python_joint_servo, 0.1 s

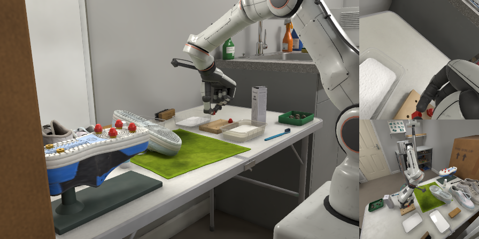R joints 15 32 82 -60 69 70, 686 -289 757, 0 0 -100, 9 -100 0, 2, tips 24 49 155, 26 81 157, 9 64 90, -14 60 80, -31 59 72. Torso joints 282. Base. Camera -112 767 1072, 66 -71 -24, -74 -67 -3
arm.servo_j([0.262, 0.560, 1.428, -1.049, 1.210, 1.223])
arm.gripper.move(0.002)
arm.move_thumb(0.024, 0.049, 0.155)
arm.move_index(0.026, 0.081, 0.157)
arm.move_middle(0.009, 0.064, 0.090)
arm.move_ring(-0.014, 0.060, 0.080)
arm.move_little(-0.031, 0.059, 0.072)
torso.move(0.282)
base.move(0.000, 0.000, 0.000)

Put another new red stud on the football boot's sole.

arm.servo_j([0.219, 0.401, 1.615, -0.991, 1.020, 1.127])
arm.gripper.move(0.000)
arm.move_thumb(0.025, 0.055, 0.151)
arm.move_index(0.027, 0.076, 0.154)
arm.move_middle(0.009, 0.065, 0.089)
arm.move_ring(-0.014, 0.062, 0.079)
arm.move_little(-0.030, 0.058, 0.073)
